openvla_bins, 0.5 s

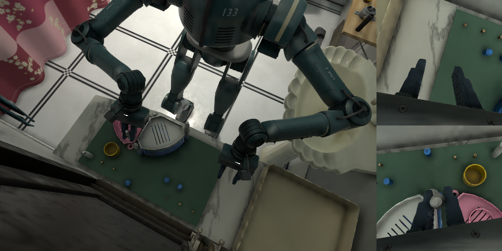R -200 37 758, -20 76 62, -95 -31 8, 16. L 129 169 736, -20 71 67, -93 -36 9, 40. Base. Camera 899, 3 -35 -94

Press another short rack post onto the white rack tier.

142 124 130 128 128 127 1 128 128 128 128 128 128 94 128 128 128
